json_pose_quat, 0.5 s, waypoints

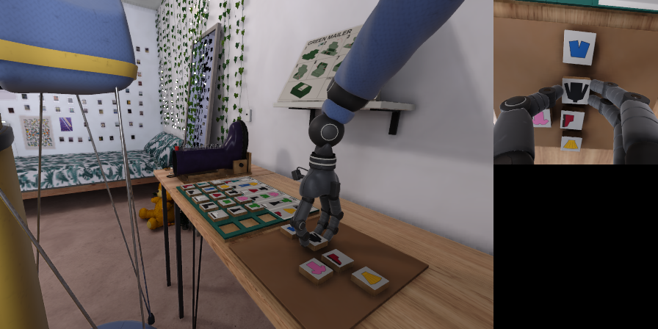R 467 -461 781, 1 0 -100, 99 -16 1, 44, tips 0 -33 176, 15 33 177, -15 33 178. Camera -17 -719 1083, 66 71 -23, 74 -68 4
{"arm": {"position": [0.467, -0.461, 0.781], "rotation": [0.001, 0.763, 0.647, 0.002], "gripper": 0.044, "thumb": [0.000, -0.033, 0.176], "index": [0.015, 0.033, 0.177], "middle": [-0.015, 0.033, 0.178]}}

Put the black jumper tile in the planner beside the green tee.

{"arm": {"position": [0.468, -0.449, 0.806], "rotation": [0.000, 0.659, 0.752, 0.004], "gripper": 0.029, "thumb": [0.000, -0.012, 0.170], "index": [0.015, 0.018, 0.174], "middle": [-0.015, 0.017, 0.174]}}
